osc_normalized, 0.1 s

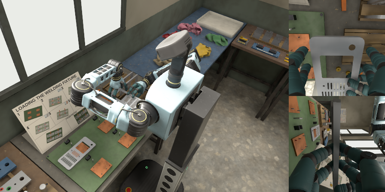R 330 -76 164, -1 100 0, 0 0 100, 0, tips 19 -4 131, 19 7 131, -19 6 131, -19 -5 130. L 400 -38 163, -3 -11 -99, 4 -99 11, 104, tips 19 60 131, 19 -60 132, -19 -60 132, -19 61 131. Base. Camera -224 728 1139, 35 -62 -70, -81 -58 10

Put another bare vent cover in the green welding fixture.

[0.000, 0.000, 0.000, 0.000, 0.000, 0.000, 1.00, 0.000, 0.000, 0.000, 0.000, 0.000, 0.000, 0.000, 0.000, 0.000, 0.000, 0.000, 0.000, 0.000, 0.000, 0.000, 0.000, 0.000, 0.000, -0.77, 0.000, -0.032, 0.000, 0.000, 0.026, 0.000, 0.000, 0.031, 0.000, 0.000, -0.037, 0.005, 0.000, 0.000, 0.000]
